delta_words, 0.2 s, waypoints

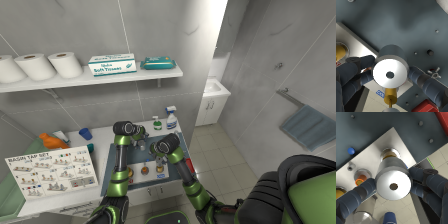R -53 685 301, 2 100 0, 93 -2 -37, 43, tips 0 -30 145, 12 30 147, -12 31 146. L -178 675 405, -1 100 0, 70 1 72, 44, tips 0 30 145, 12 -31 147, -12 -32 147. Base. Camera 1792, 0 69 72, 100 0 0

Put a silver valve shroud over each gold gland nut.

R left 4 down 34 tipaway 0 close 14t500515496i500486497m500486497 L left 60 up 30 near 100 tipnear 1 ccw 1 close 14t500484496i500515497m500514497 B500500500
